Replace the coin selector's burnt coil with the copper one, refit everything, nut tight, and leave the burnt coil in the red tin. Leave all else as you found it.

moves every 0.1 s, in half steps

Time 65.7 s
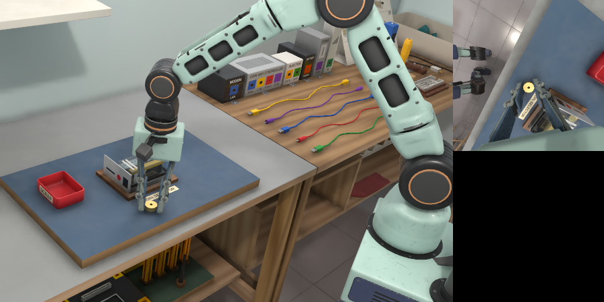C530 R491676491500600500400500499025e561554483

hold
hold
R500504500500500500511
hold
hold
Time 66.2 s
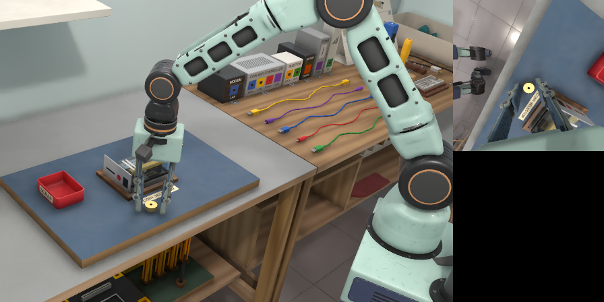C530 R491677491500600500400500499036e560554483

hold
R500490500
R500474500
R498462501494506502535
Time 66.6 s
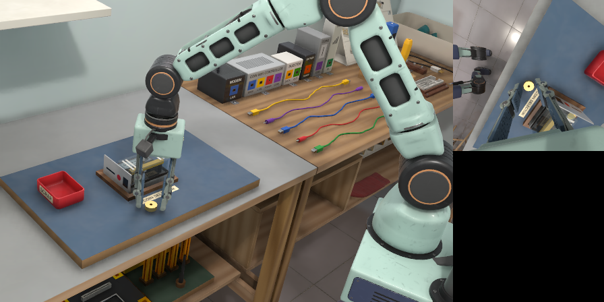C530 R490673491500600500400500500036e562553482

R497460503485516506500
R497462510478522508500
R497460516474524510500
R496462523474524510500
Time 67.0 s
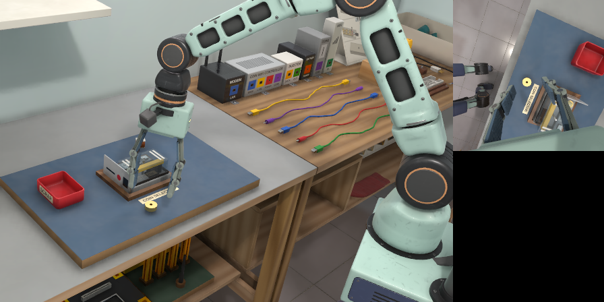C530 R490664493491598484402494517072e568550488

R492466531476526509500
R492472535476526509500
R491478538476524509500
R490482542476524509500
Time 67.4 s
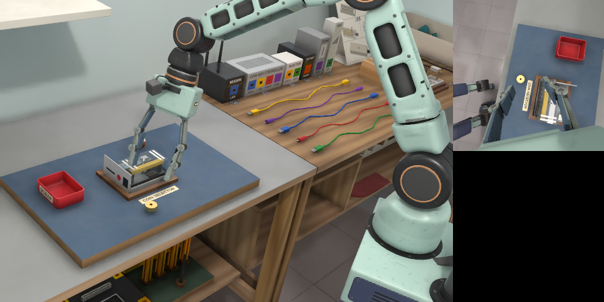C530 R488658501480593469407492536071e573549495

R488486543474524510500
R488490543476524509500
R489494545476524509500
R489500545476524509500
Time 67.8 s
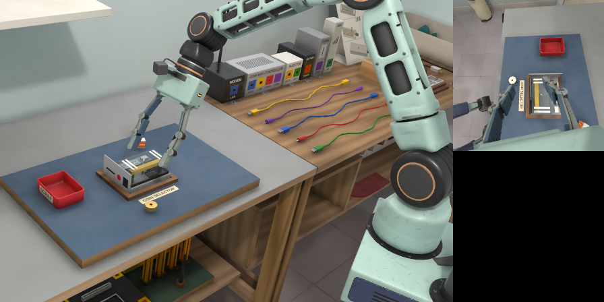C530 R485656511467584457416494554071e575552505

R489504545476524509500
R491508538476524511500
R493514526476526511500
R496516512481520507500
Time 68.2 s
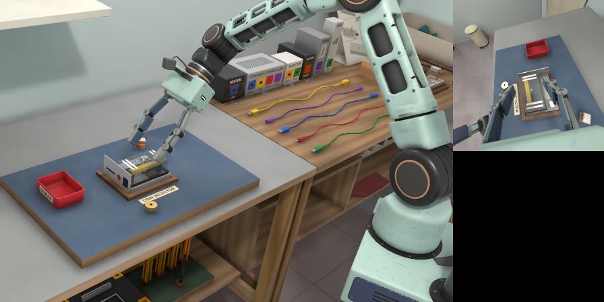C530 R484658518452573451428499569071e578556514

R499516503491508504500
R500514500
hold
R500502500
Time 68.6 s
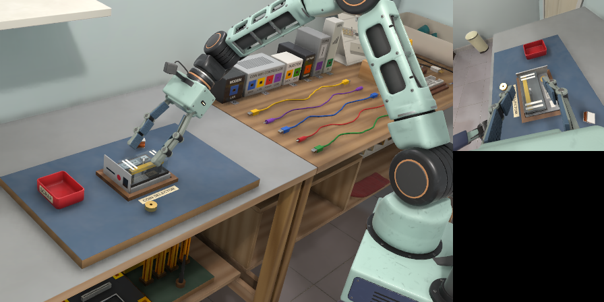C530 R483660518450571450429500570071e578558517

hold
hold
hold
R498514501
R496528501
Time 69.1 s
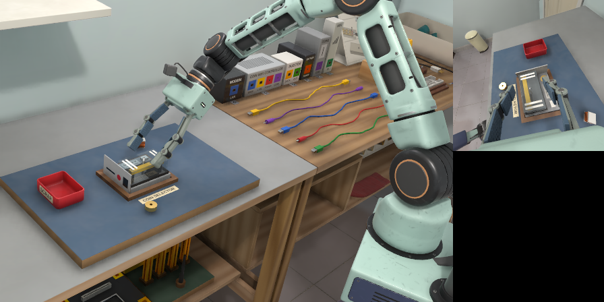C530 R483663518451571450429500570071e578558517

R498530501
R500520500
R500514500
R500510500
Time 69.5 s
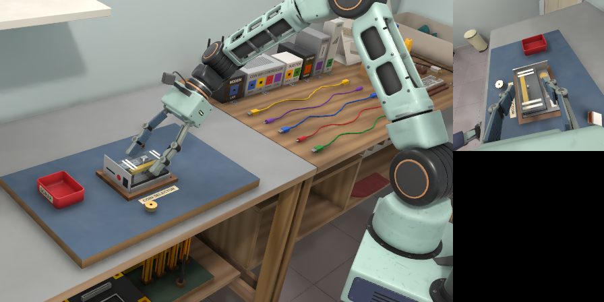C530 R483667519451571450429500570071e576561519

R500506500
hold
hold
R500500500500500500477
hold
